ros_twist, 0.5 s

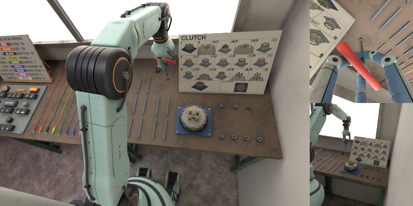R 538 -75 206, 0 0 -100, -20 98 0, 4, tips 0 -8 146, 9 5 147, -10 6 146. Base. Camera 21 -212 810, 45 23 -87, 15 -97 -18

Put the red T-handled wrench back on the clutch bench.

twist: {linear: {x: 0.172, y: 0.128, z: -0.055}, angular: {x: 0.00, y: 0.01, z: 0.47}}
gripper: {position: 0.000}
thumb: {thumb_x: 0.000, thumb_y: 0.000, thumb_z: 0.000}
index: {index_x: 0.000, index_y: 0.000, index_z: 0.000}
middle: {middle_x: 0.000, middle_y: 0.000, middle_z: 0.000}
cmd_vel: {linear: {x: 0.000, y: 0.000}, angular: {z: 0.000}}
